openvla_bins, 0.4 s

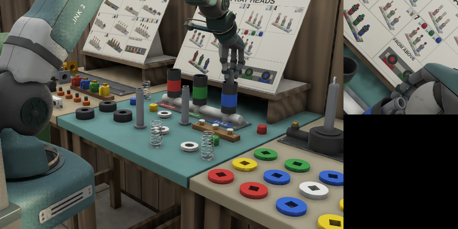R 169 -115 1192, 1 94 34, 66 -26 70, 17, tips 15 29 124, 25 62 126, 7 61 125. Base. Camera 413, 1 -95 -32

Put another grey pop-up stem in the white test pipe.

101 107 117 126 120 127 123 128 119 128 128 138 128 128 139 128 128 128 128
